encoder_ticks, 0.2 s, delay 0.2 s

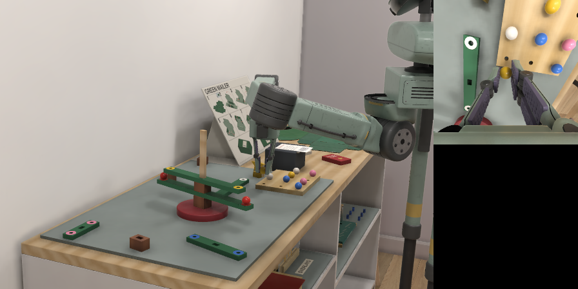R joints -35 106 81 126 72 88 8, 548 -192 80, 0 0 -100, -98 17 0, 19. Torso joints 609. Base. Camera 542 1619 585, 8 -97 -24, -100 -9 2
1651,3252,2972,3487,2870,3045,2135,19,609,0,0,2048

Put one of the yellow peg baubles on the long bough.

1479,3245,2886,3502,2821,3109,2268,11,609,0,0,2048
